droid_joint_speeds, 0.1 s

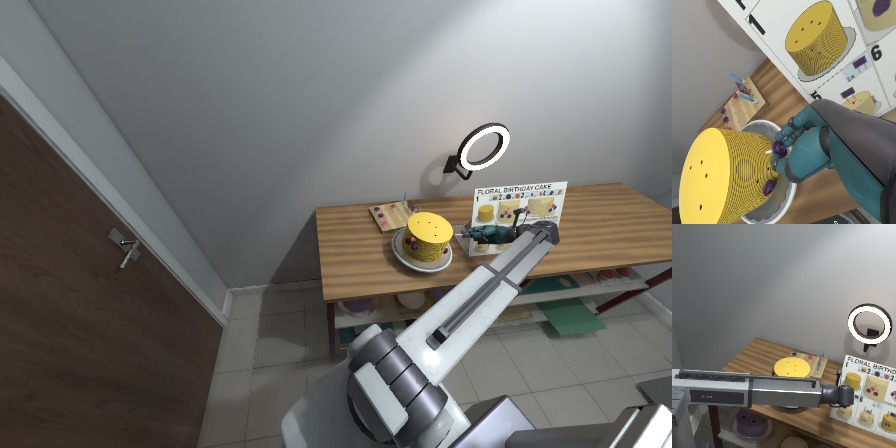R joints 83 85 234 50 -97 8, 309 -616 988, 50 79 -34, 54 -60 -59, 20, tips 15 30 122, 24 64 123, 6 65 123, -8 28 64, -17 31 56. Torso joints 673. Base. Camera 24 130 1655, 62 -33 -71, -47 -88 0

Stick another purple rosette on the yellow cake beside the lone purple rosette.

[0.09, -0.25, -0.066, 0.18, 0.01, 0.22, 0.95, 0.000, 0.000, 0.000, 0.000, 0.000, 0.000, 0.000, 0.000, 0.000, 0.000, 0.000, 0.000, 0.000, 0.000, 0.000, 0.000, 0.000, 0.000, 0.00]
